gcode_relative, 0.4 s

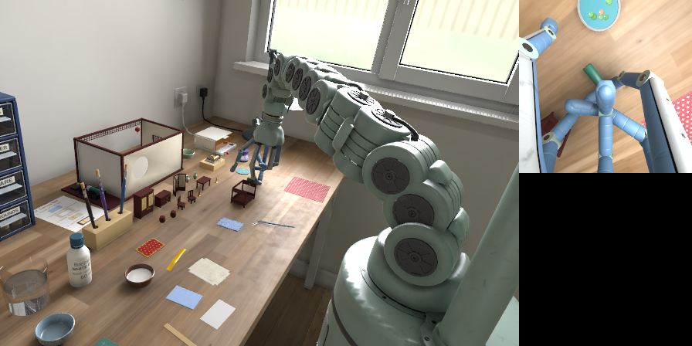R 483 -422 18, 6 -1 -100, -100 0 -6, 104, tips 0 -100 191, 10 -3 192, -21 -28 140, 23 -32 116, -10 -3 192. Camera 116 545 523, 33 -85 -42, -90 -41 13

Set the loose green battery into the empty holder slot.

G91 G1 X-0.1 Y-0.1 Z0.0 A0.0 B0.0 C0.0 S105.1
M100 (index) 13.2 -4.7 -0.8
M100 (little) -11.5 -3.1 -2.2
